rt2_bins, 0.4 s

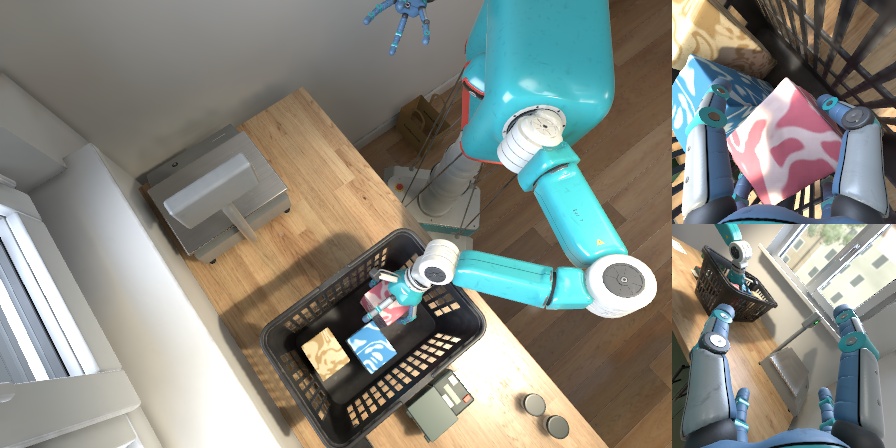R 342 12 369, 25 97 -7, 97 -25 1, 126, tips 0 -73 123, 72 0 123, 0 72 123, -72 0 123. L 273 613 158, 33 33 -88, 71 -71 0, 89, tips 0 54 124, 75 0 122, 0 -49 124, -76 0 122. Camera 382 718 1084, 4 -29 -96, -99 -14 0

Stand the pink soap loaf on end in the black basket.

0 128 128 128 128 128 128 0 128 128 128 128 128 128 128 128 128 128 128 128 129 128 127 128 128 128 23 128 127 128 128 128 128 128 126 129 128 128 128
